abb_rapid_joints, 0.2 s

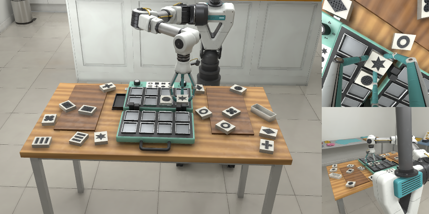R joints 116 38 -100 92 100 -87 52, 699 -196 64, 2 1 -100, 100 1 2, 55, tips 0 -30 198, 32 17 199, -31 17 199. Torso joints 201. Base. Camera 2240 -232 976, -85 -4 -53, -5 100 0
MoveAbsJ [115.7,38.2,-100.2,91.7,100.0,-87.3,52.0], vmax, fine, tool0;
g_MoveTo 54.9;
Set_thumb [0.0,-29.7,197.6];
Set_index [31.9,17.2,198.9];
Set_middle [-31.3,16.9,199.1];
Set_torso [200.9];
Set_base [0.0,0.0,0.0];

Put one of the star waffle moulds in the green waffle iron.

MoveAbsJ [115.5,38.3,-100.2,91.7,99.8,-87.1,52.0], vmax, fine, tool0;
g_MoveTo 39.9;
Set_thumb [0.0,-26.2,197.1];
Set_index [19.9,13.7,196.4];
Set_middle [-19.3,13.4,196.6];
Set_base [0.0,-0.1,0.0];
